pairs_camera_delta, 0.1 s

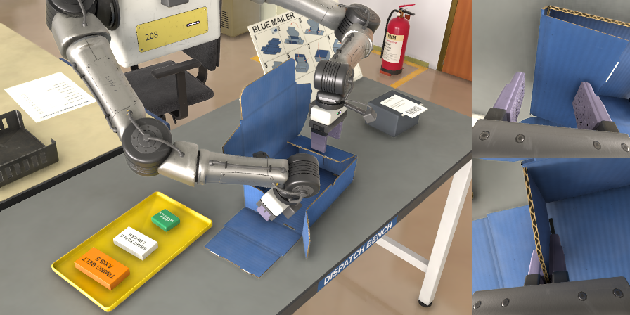R 71 127 1209, -39 51 77, 63 -46 62, 2. L 227 -47 1292, 1 82 58, -61 47 -64, 64. Base. Camera 1648, -2 -81 -58

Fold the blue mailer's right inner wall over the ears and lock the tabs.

R: position x=-1 y=+5 z=+7 rotation rx=+0.2 ry=+0.3 rz=+0.1 grip=-2 | L: position x=-2 y=+18 z=+11 rotation rx=+0.3 ry=+0.0 rz=+0.0 | base forward=+0 left=+0 turn_left=+0.0
